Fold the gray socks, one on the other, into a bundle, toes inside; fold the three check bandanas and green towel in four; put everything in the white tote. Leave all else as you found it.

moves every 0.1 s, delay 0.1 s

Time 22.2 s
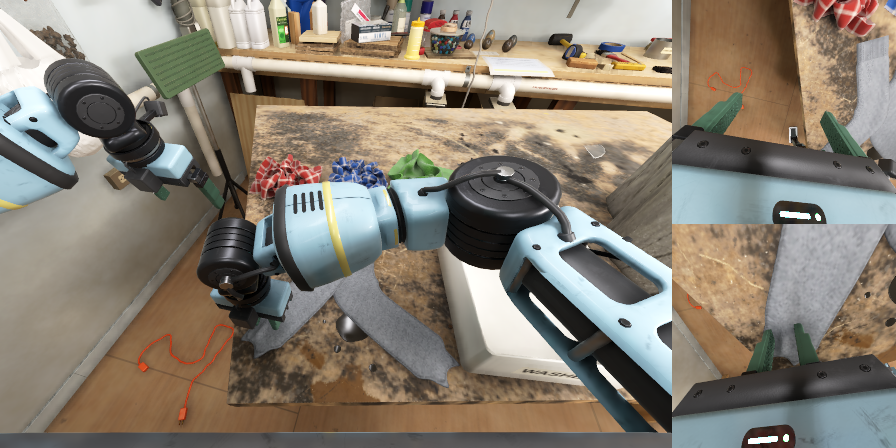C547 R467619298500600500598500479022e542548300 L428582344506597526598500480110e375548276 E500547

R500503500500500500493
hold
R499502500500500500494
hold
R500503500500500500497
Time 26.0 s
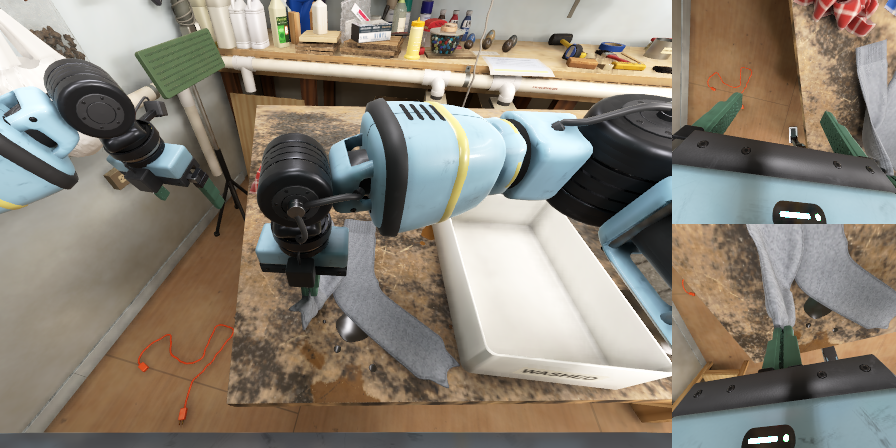C547 R492592300500600500600500497002e569533301 L428582344506597526598500480110e375548275 E500547

R529498499500494500500
R530498498500493500500e529498495
R530499497500494500500e530495493
R525500497500495500500e523499494
R519500498500496499500e519499495
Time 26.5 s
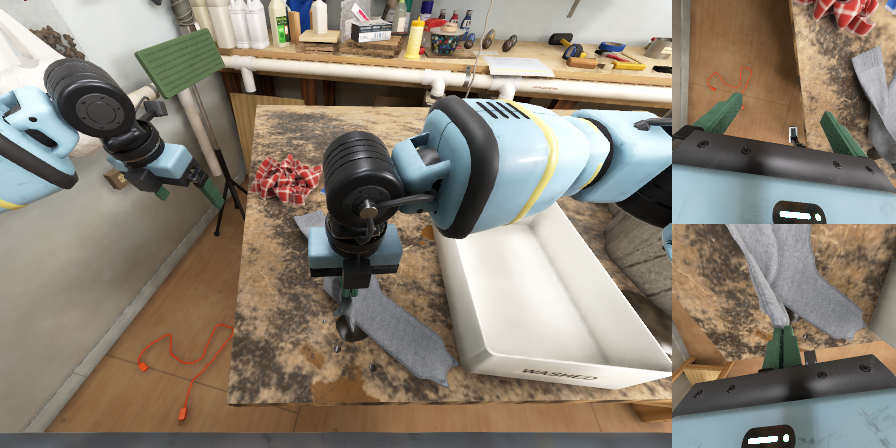C547 R507592299499600500600501508002e585532299 L428581344506596526598500480110e375548276 E500547

R510501499e508502498
Re503499499
R500501500
hold
hold
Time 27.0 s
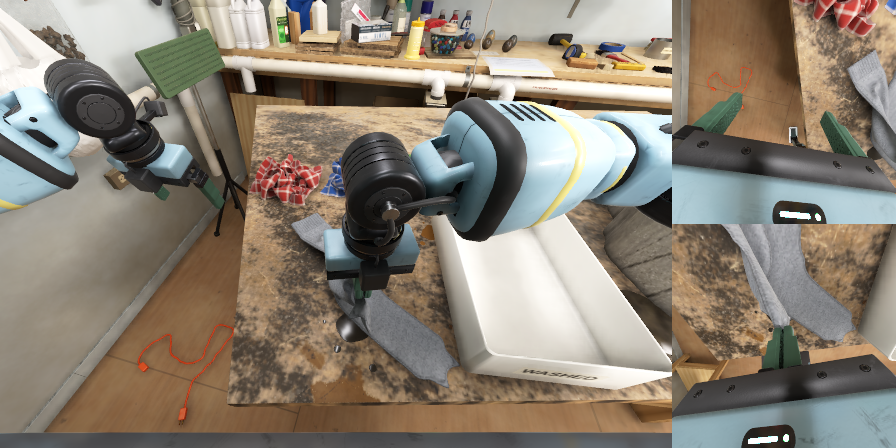C547 R510592299500600500600500510002e587532298 L428582344506597526598500480110e375548276 E500547

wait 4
L502500500500500500460
L510501503500497500460
L520503507500494500460
L530505510500492500500
L536508511500491500500
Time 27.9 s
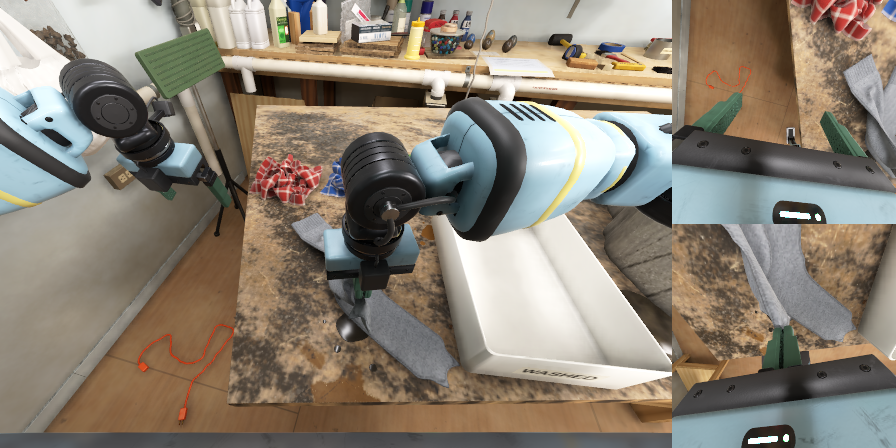C547 R510592299500600500600500509002e587532298 L434583346504597526599500485110e381548281 E500547

L537511511500490500460
L535513511500489500460
L534514511500489500460
L533516510500489500473e529503517
L531518509500490500500
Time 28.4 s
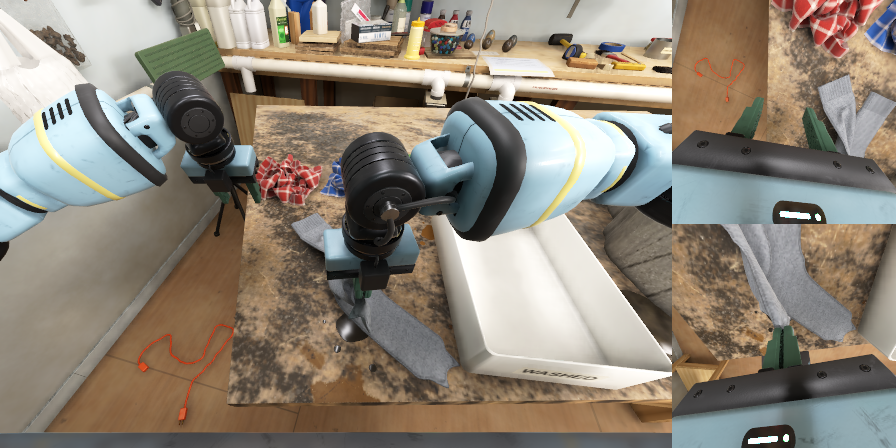C547 R510592299501600500600500509002e587532298 L454589352499597525600500505042e397551292 E500547

L529518509501490500500
L527520508500489500500
L525520508500490500500
L524522508500492500500
L523525507500493500500
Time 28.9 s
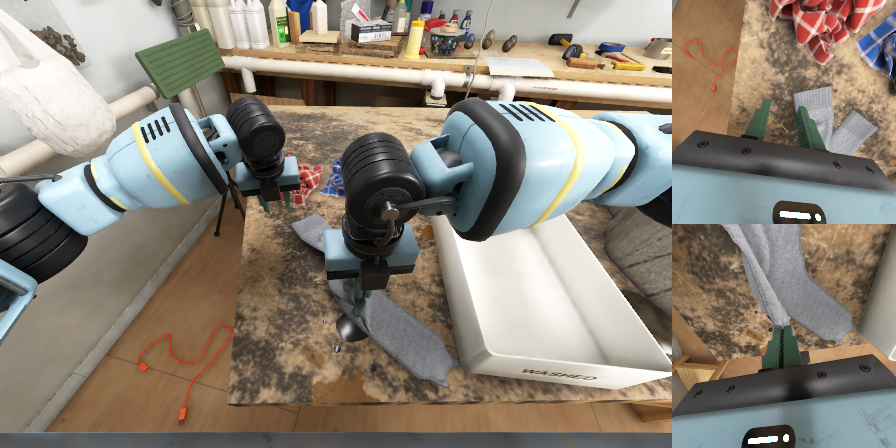C547 R510592299500600500600500509002e587533298 L468599357494597525597500524036e412556298 E500547

L521529507501494500500
L519530506501495500500
L515527505500496500500
L510520504500497500500e513506501
L505510501
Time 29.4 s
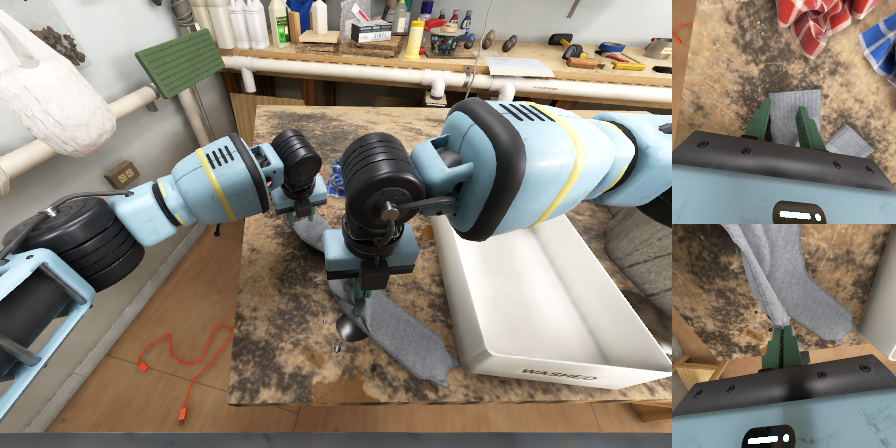C547 R510592299500600500600500509002e587533298 L478614360491597524594500534036e423562299 E500547

L502502500
hold
hold
hold
L499503500
L499505500
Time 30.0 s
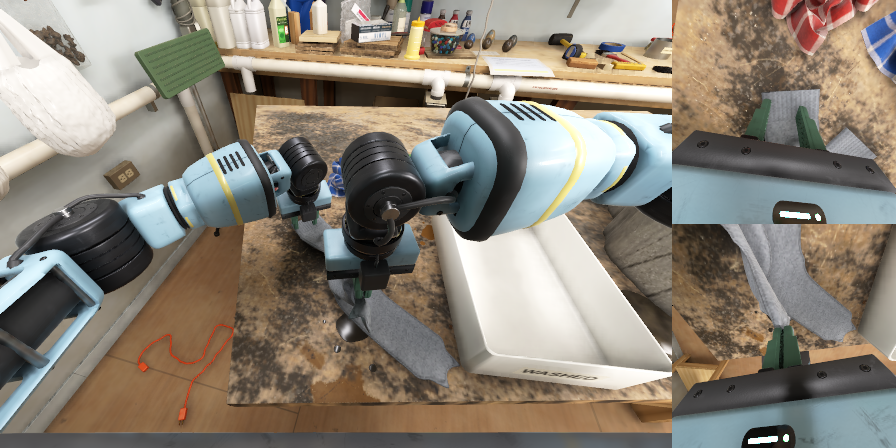C547 R510592299500600500600500509002e587532298 L479616360491597524594500534036e424562299 E500547

L500506500
L500506501
L500506500501499500500
L500500500500500500500
hold
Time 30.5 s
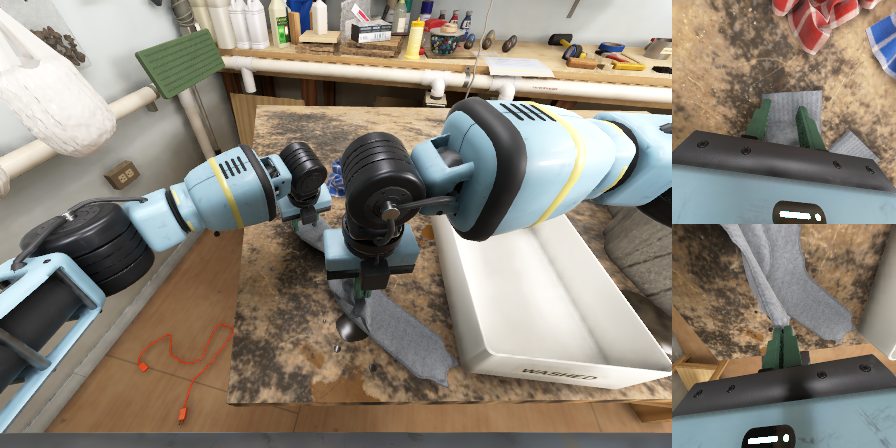C547 R510592299500600500600500509002e587533298 L479617361491597525594500535036e424563299 E500547

hold
hold
hold
hold
L500501500500499500493
hold
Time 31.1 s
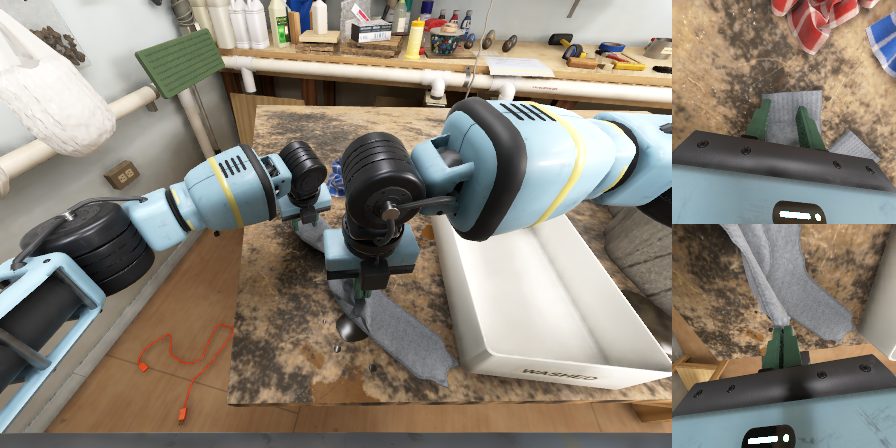C547 R510592299500600500600500509002e587532298 L479618361491597524594500535034e424563299 E500547

L500502500
L500503500500500500493
hold
L499503500500500500493
L499504500
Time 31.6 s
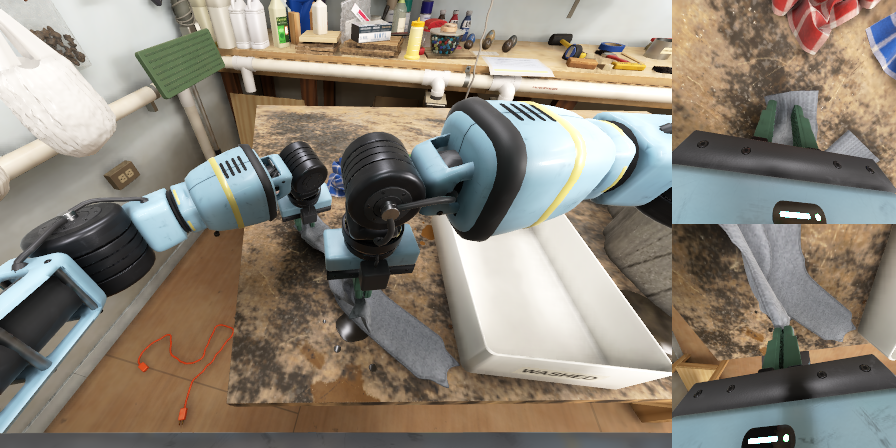C547 R510592299500600500600500509002e587532298 L479618361491597525594500535016e424564299 E500547

L499504500500500500494
hold
L499504500500500501497
hold
L499503500499500500497
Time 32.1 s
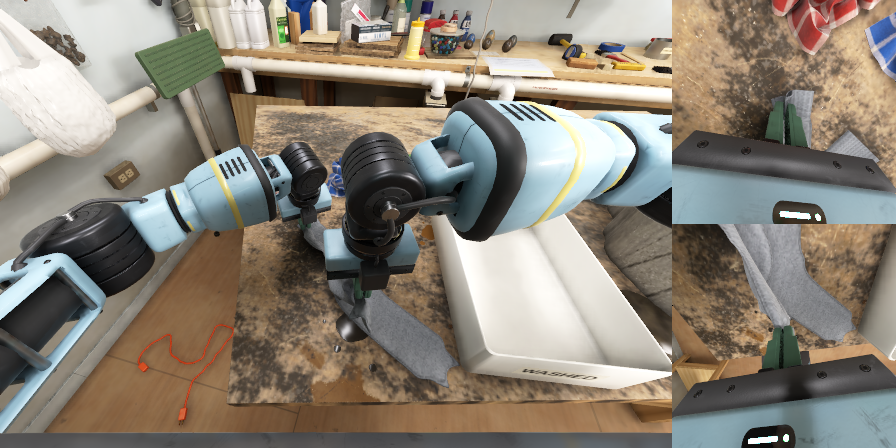C547 R510592299500600500600500509002e587533298 L479618361491596525594500535005e424564299 E500547

hold
L499504500
hold
hold
L499504500500500501504
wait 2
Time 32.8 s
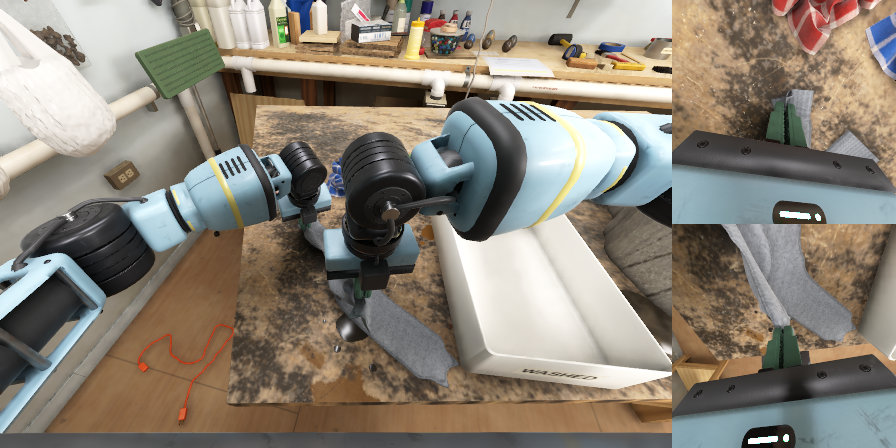C547 R510592299500600500600500509002e587533298 L479618361491597525594500535004e424564299 E500547

hold
hold
L499503500
hold
L499504500
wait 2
R499499499 L500497499499501500500
R499498496500499500500 L501490499499502500500
R498496493 L503482500500502500500
R498495491500499500500 L503477499500503500500
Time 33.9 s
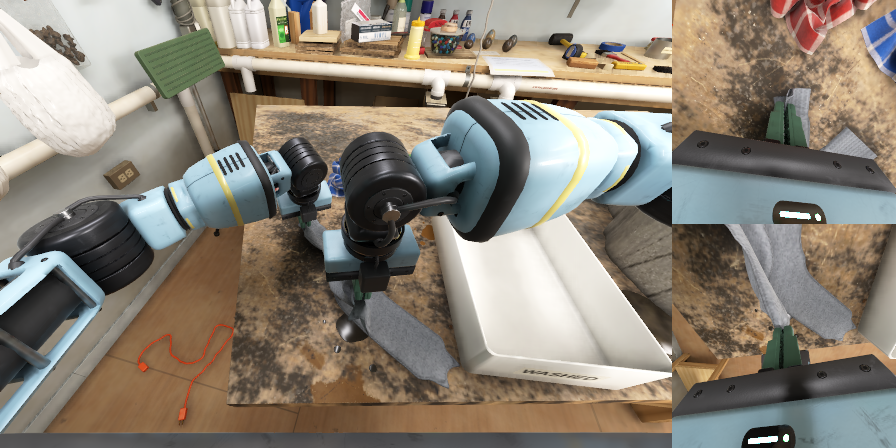C547 R510591297500600500599500510002e587532298 L480614360491597524594500533004e424562300 E500547

R498496489500498500500 L504475498500503500500
R498496488 L504477498500503500500
R499496488500499500500 L505477497500503500500
R500496488500498500500 L504478496499503500500
R500497486 L504478495500503500500
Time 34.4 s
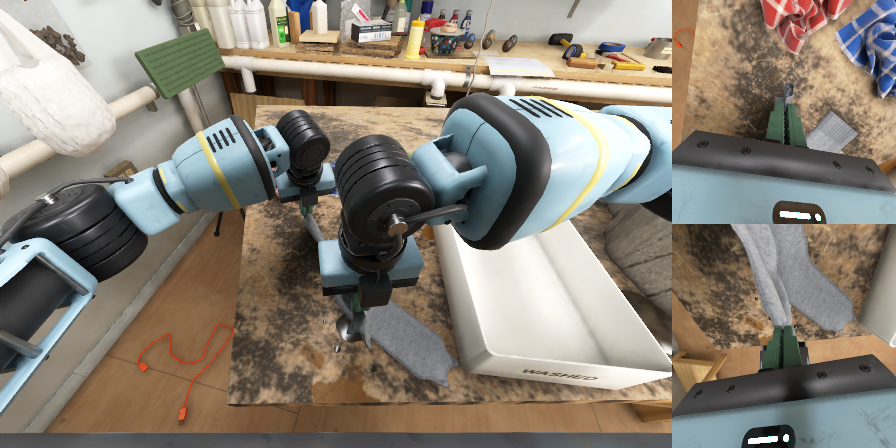C547 R509588291500600500599500513002e586530298 L482601359493597524596500528004e424556301 E500547

R500497485500498500500 L505479492500502500500e498487501
R500497484500498500500 L505480490500502500500
R500497483499498500500 L504480488500503500500
R500497482499498500500 L505481486
R500497481500498500500 L505481485499502500500
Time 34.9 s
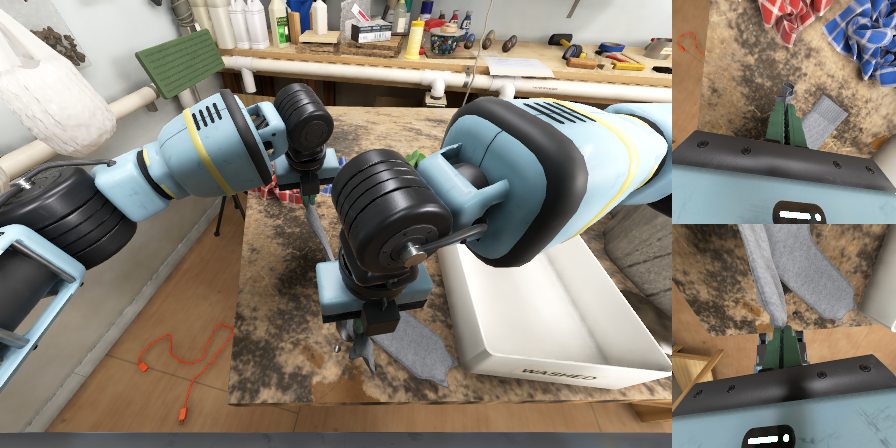C547 R509587282500600500599500516002e584529298 L484590353494597525597500523004e422551301 E500547

R500498484 L505485487499502500500
R500499488500499500500 L503490490500502500500
hold
L500499498
R500500500
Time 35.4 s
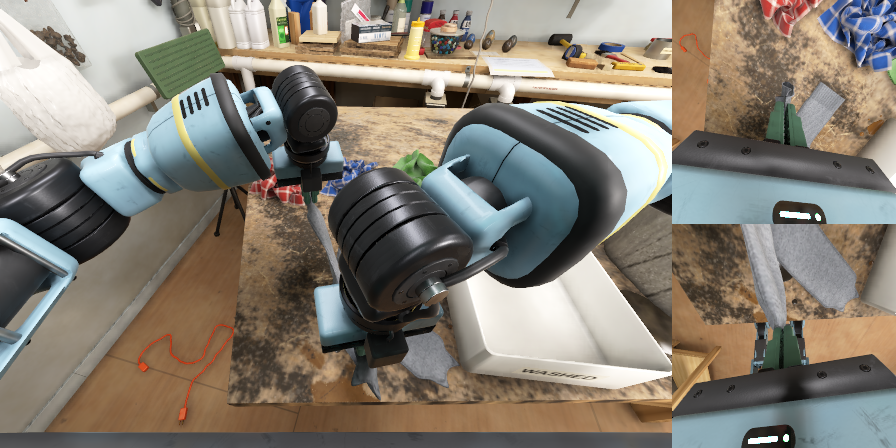C547 R509586277500600500598500518002e583528298 L486585349495597525598500521004e422549301 E500547

L500500500
hold
hold
hold
hold
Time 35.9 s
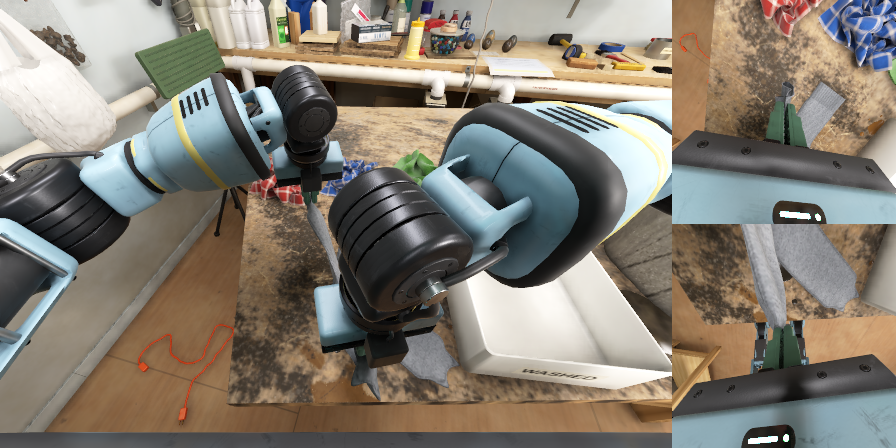C547 R509586277500600500598500518002e583528298 L486585349495597525598500521004e422549301 E500547

hold
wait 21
R501501500 L501500500
R504503501500499500500 L504503501
R508507502500498500500 L508506503500501500500
R512510503500497500500e513504497 L512509504
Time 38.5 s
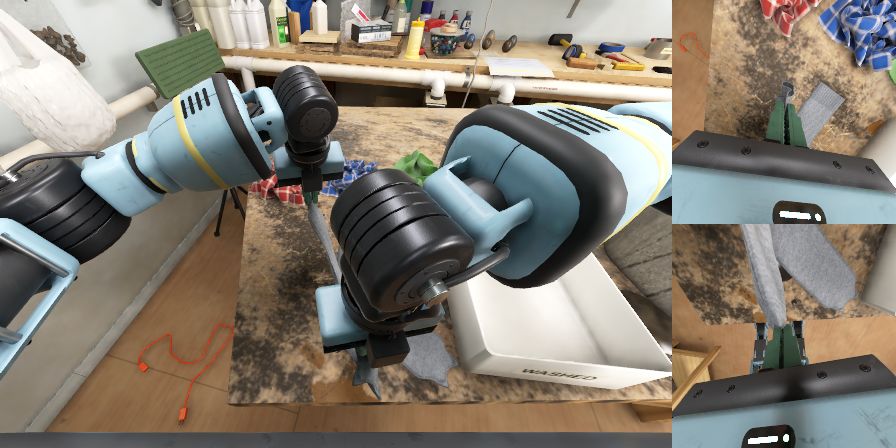C547 R510587277500600500598500519002e585530298 L487586349495597525598500521004e424550302 E500547

R514512504500497500500 L515511504500502500500
R515513505500497500500 L515512505
R515513505500497500500 L515512505501501500500
R515513505500497500500 L515511505501502500500
R515513504 L516511505
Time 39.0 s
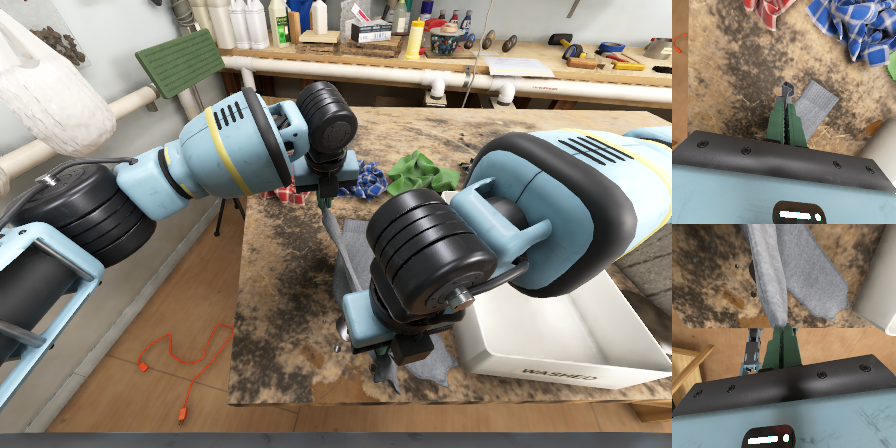C547 R518594279500600500597500524002e594534296 L495592351495597525598500518004e431552302 E500547

R515513504500498500500 L516512505500501500500
R516513505 L516513504500501500500
R516512505500499500500 L515513505500502500500
R515512505500499500500 L515513505
R515513505 L515513505500501499500e515501499
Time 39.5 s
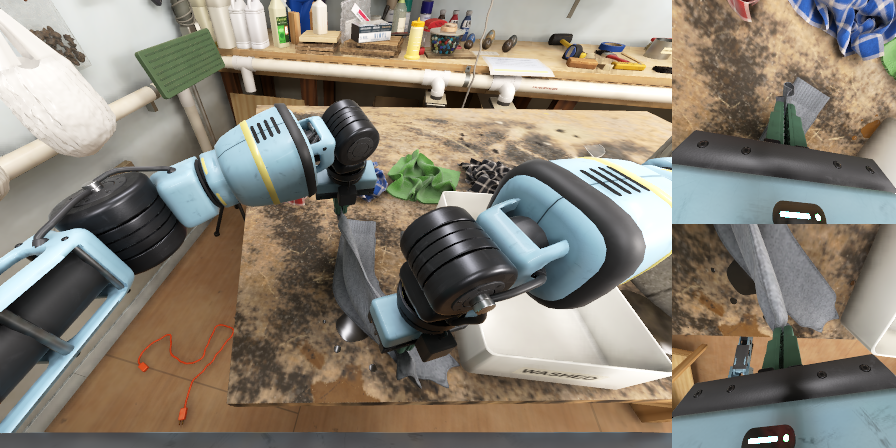C547 R526601282500600500596500527002e603539292 L503599354496597525599501516004e440555302 E500547

R515514505500499500500 L514513504
R514514504 L514513504
R513514504 L514515504
R513514504 L513515504
R513515504 L513514504
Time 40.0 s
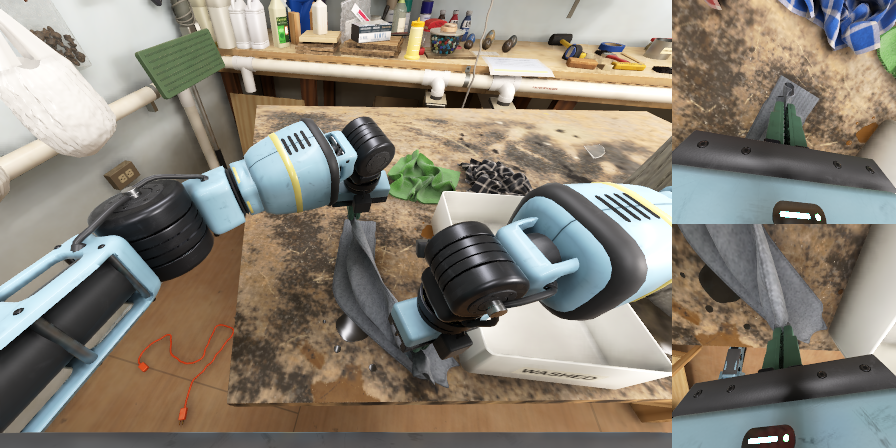C547 R533608284500600500596500528002e611544287 L511606357496597525599500515004e449557301 E500547

R511512503e509503493 L510512503
R508509502 L507509502
hold
R501501501 L501501501
hold
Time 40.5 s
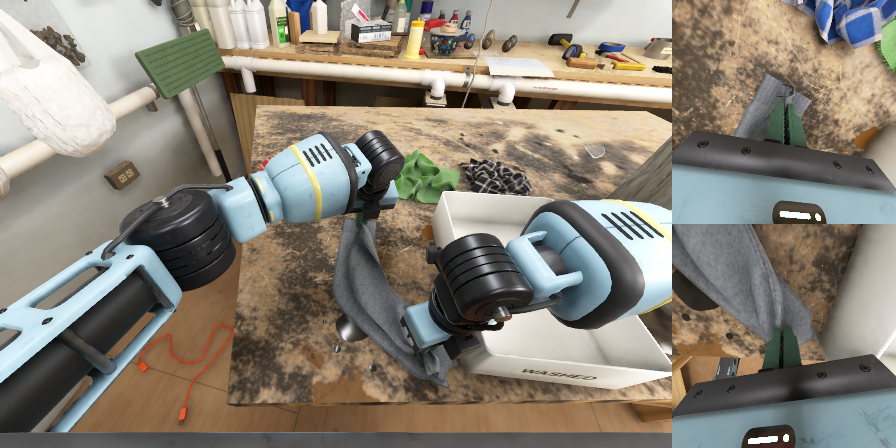C547 R538613285500600500596500528002e614545284 L515611358496597525599500515004e454558299 E500547

R500500500
hold
R499499499 L499498499
R495494499 L496494498
R491488498500501500500 L492489497
R488484496 L488484497500499501500
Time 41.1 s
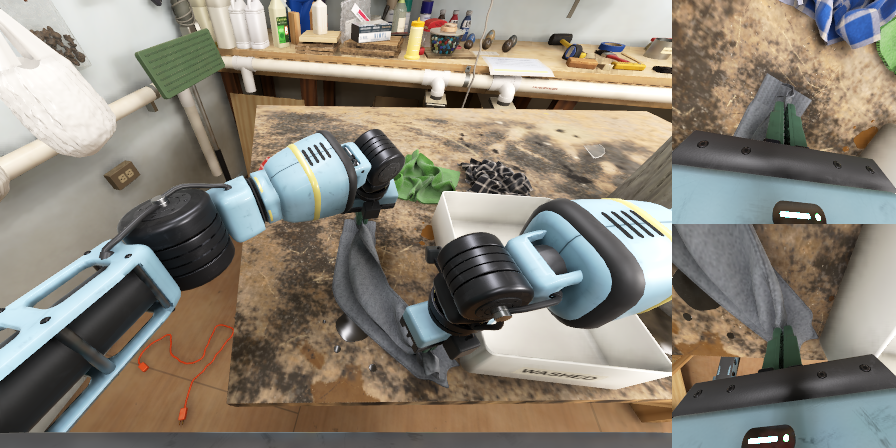C547 R536611285500600500596500528002e612544286 L514609357496597525599500515004e451558300 E500547

R485482495500501500500 L485482496
R484483495500501500500 L484482495500499500500
R482484495500502500500 L483484494500498500500
R481485494 L481486494
R480486494500501500500 L479487494e476493502
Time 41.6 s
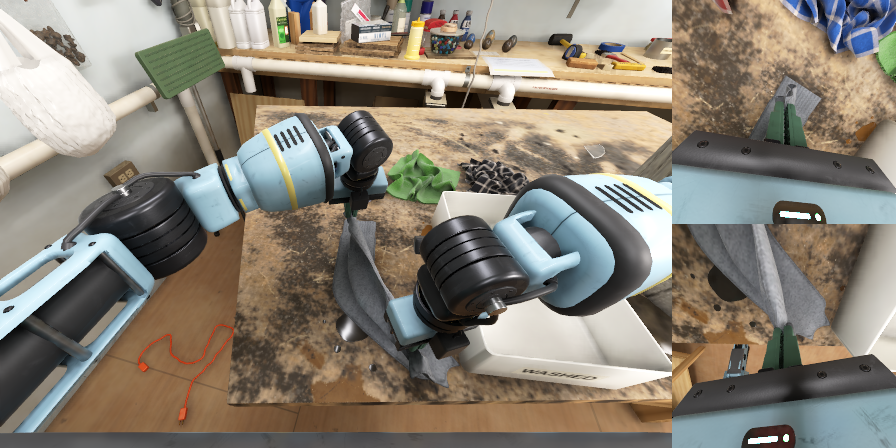C547 R528602283500600500597500525002e603539291 L506600355495597526598500517004e441555302 E500547

R476487493500502500500 L476487493
R474488492e471490513 L475487492
R476489492500501500500e473490511 L476490492
R481492494500501500500e480493508 L481492494
R491498497 L492497498
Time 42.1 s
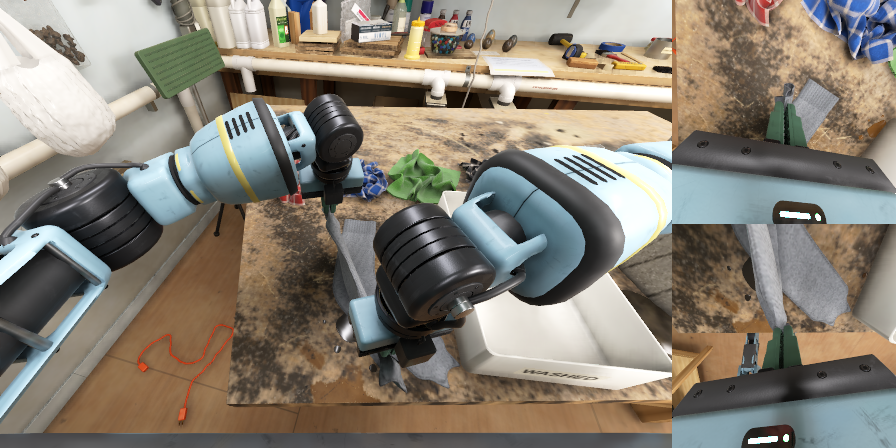C547 R516595278500600500597500523002e590534297 L493593350495597526598500517004e427552302 E500547

R501504501 L502504501
R511512503500498501500 L511513503500501500500
R517518505500497500500 L517518505
R520520506500497500500 L520520506500501500500
R521520507500497500500 L520520506500501500500
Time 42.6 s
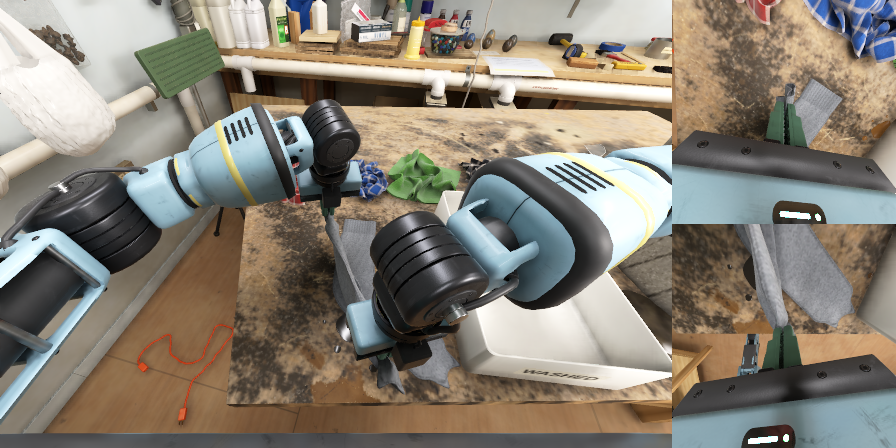C547 R519601280500600500597500525002e596538295 L497599352495597525599500517004e433555302 E500547

R519519506 L519518506
R518517506 L517517505500501500500
R517516506500499500500 L517516505
R516515505 L516515505501501500500
R513512504e512502493 L513512504e515501498
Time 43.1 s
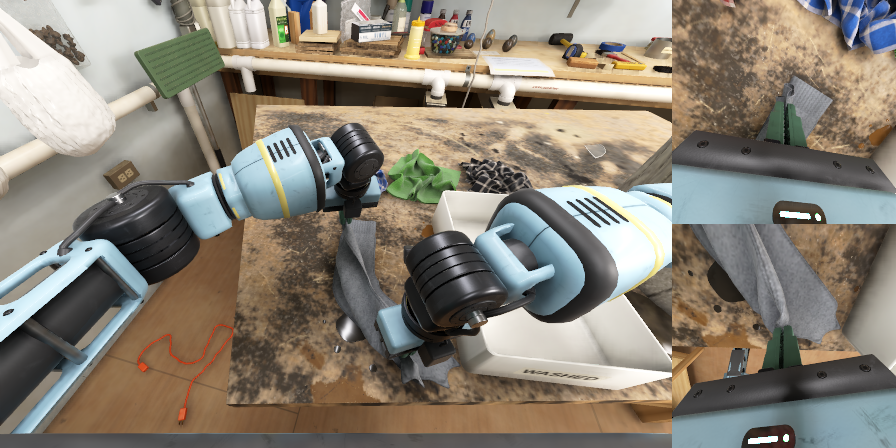C547 R529610283500600500596500528002e606544290 L507608355496597525599501515004e444559301 E500547

R509508502e506499495 L509508503500501500500
R504503501e504500497
L501502500
R500500501
hold
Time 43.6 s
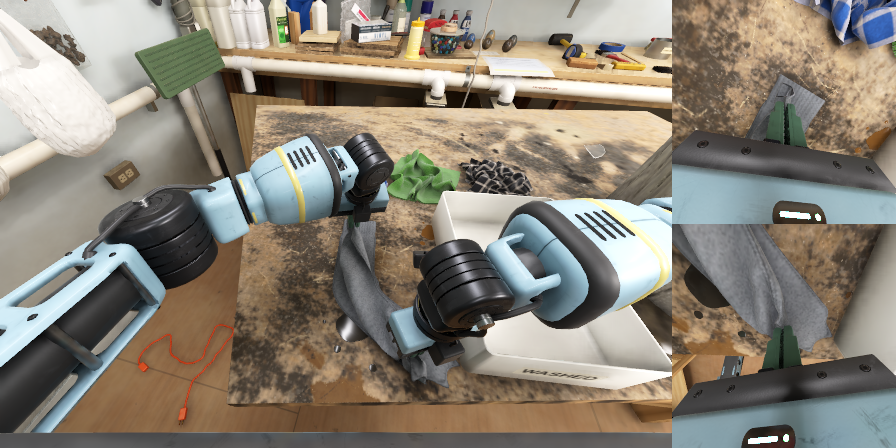C547 R532613284500600500596500528002e608545288 L510611356496597526599501514004e447559300 E500547

hold
R502498500500499499540 L502498500500500500540
R503497501500499499540 L503497501500500500540
R503497502500500500540 L504497501500500500540
R504497502500500500535 L504497501500500500539
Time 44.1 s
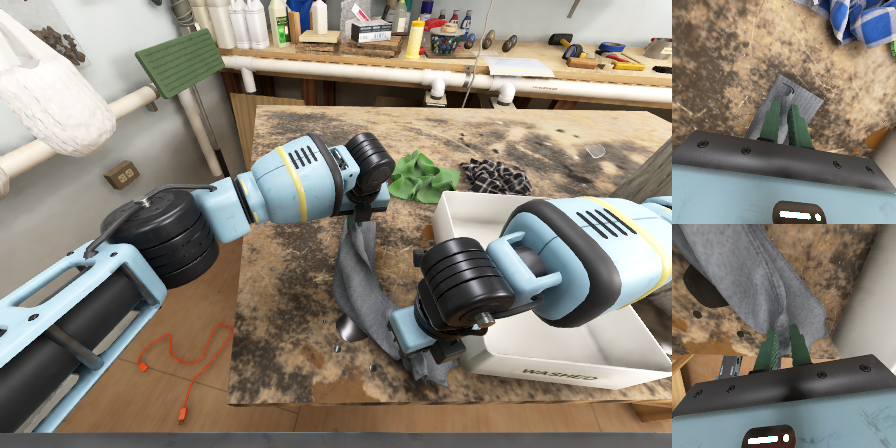C547 R533613284500600500596500529032e609544288 L510611356496597526599501514028e449559300 E500547

R504497501 L504497501
R503497501 L503497501500500499500
R502498501 L502498501
hold
hold
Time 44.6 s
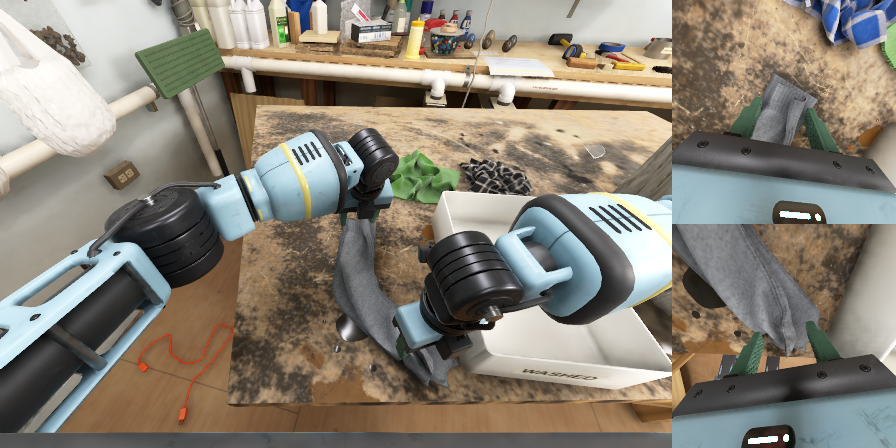C547 R535611285501600500596500529060e611543287 L512609357497597525599500514060e450558300 E500547

hold
R501491500 L498490499
R503480501 L496478499
R505472502 L494468499
R507469502500501501500 L492467498500500501500
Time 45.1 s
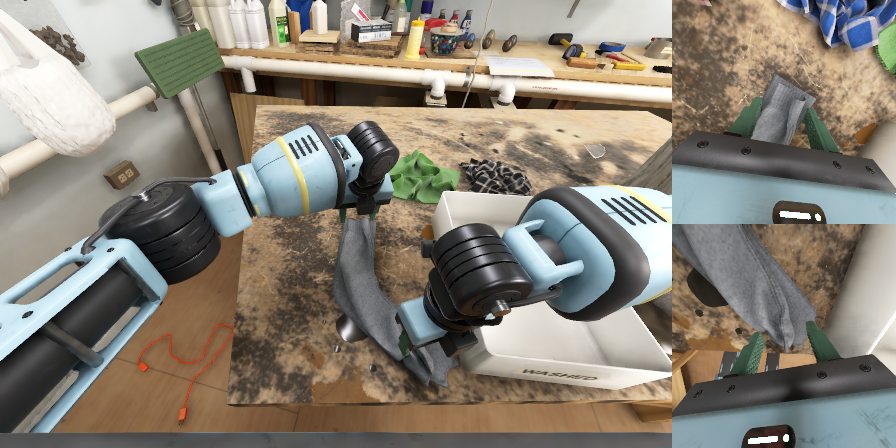C547 R536606285500600500596500529060e612539286 L511603357497597526599500514060e448555301 E500547

R508472503 L489471498
R508478504500501500500 L487478497500501500500
R509481505500501500500 L484482497500502500500e481490503
R509482505500502500500e508489491 L481484497500502500500
R510483505e507489491 L478485496500502500500
